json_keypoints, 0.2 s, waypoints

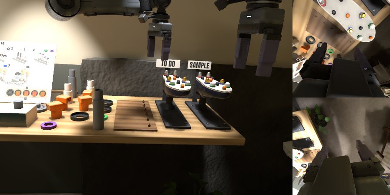R 525 -101 286, 0 0 -100, 0 -100 0, 94. L 362 300 262, 0 0 -100, 44 -90 0, 90. Base. Camera 239 -600 345, 10 96 -27, 99 -8 6
{"right": {"points": [525.0, -100.7, 405.6, 525.0, -43.7, 285.6, 525.0, -157.7, 285.6]}, "left": {"points": [362.5, 300.6, 381.9, 386.5, 251.1, 261.9, 337.9, 349.8, 261.9]}, "base": [0.0, 0.0, 0.000]}

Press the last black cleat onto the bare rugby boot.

{"right": {"points": [524.9, -100.6, 405.5, 524.9, -43.6, 285.5, 524.9, -157.6, 285.6]}, "left": {"points": [360.1, 297.2, 383.9, 385.1, 245.9, 263.9, 334.7, 348.2, 263.9]}}
